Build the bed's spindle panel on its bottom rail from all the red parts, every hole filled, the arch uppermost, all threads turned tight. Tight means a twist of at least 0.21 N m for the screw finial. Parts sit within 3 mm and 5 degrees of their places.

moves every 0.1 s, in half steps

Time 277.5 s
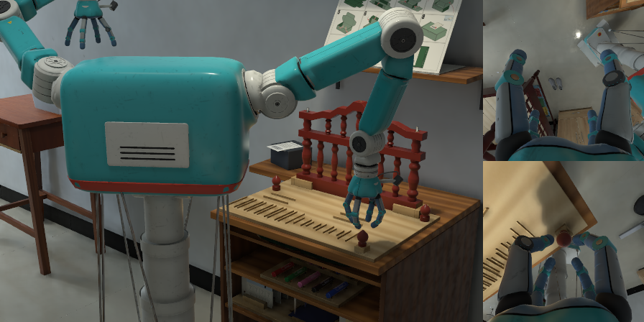C517 R575660642500600501440501420042t500472623i528500623m500528623r472500623e586538621 L384557753500600500599500487126t500573623i573500623m500427623r427500623e335537710

R501528498
R501532498
R501530498
R498526499
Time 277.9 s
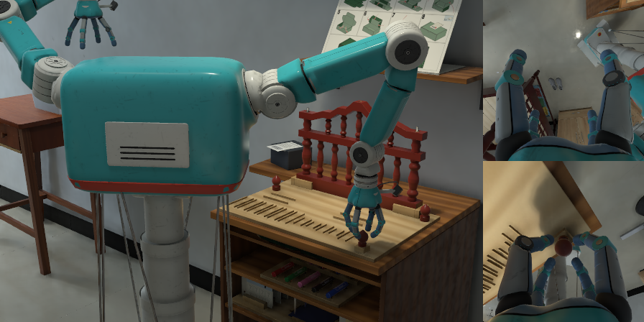C517 R575667642500600501440501420042t500472623i528500623m500528623r472500623e590545623 L384557753500600500599500487126t500573623i573500623m500427623r427500623e335537710

R498522499
R500512500
hold
hold
hold
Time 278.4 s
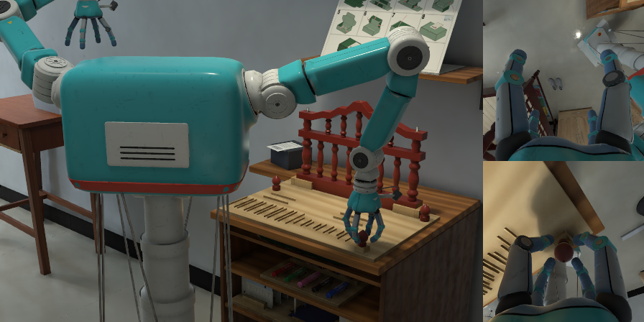C517 R575670642500600501440501420042t500472623i528500623m500528623r472500623e591548624 L384557753500600500599500487126t500573623i573500623m500427623r427500623e335537710

Rt500505500i495500500m500496500r504500500
hold
Rt500506500m500495500r504500500
Rt500506500i495500500m500495500r504500500
